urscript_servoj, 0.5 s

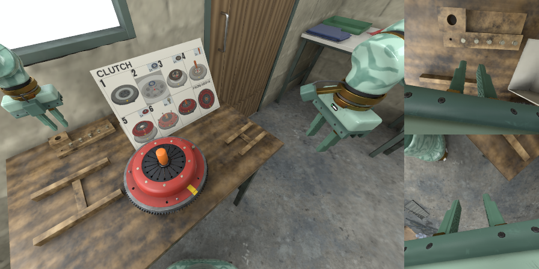R joints 93 65 -75 123 -130 125 -80, 407 -288 195, 0 -1 -100, 100 8 0, 40. L joints 96 66 -90 82 123 -106 -99, 515 461 135, 0 -1 -100, 52 -85 1, 20. Torso joints 302. Base. Head 0 50. Camera 157 0 513, 64 0 -77, 0 -100 0
servoj([1.6214, 1.1325, -1.3030, 2.1457, -2.2752, 2.1740, -1.3965]) # right
rq_move(163) # right
servoj([1.6820, 1.1445, -1.5683, 1.4248, 2.1523, -1.8526, -1.7263]) # left
rq_move(209) # left
set_torso([0.302])
set_base([0.000, 0.000, 0.0000])
set_head([-0.0007, 0.8732])

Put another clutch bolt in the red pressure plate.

servoj([1.5077, 1.1109, -1.5636, 1.2600, 2.0216, -1.6244, -1.7807]) # left
set_base([0.000, 0.000, -0.0003])
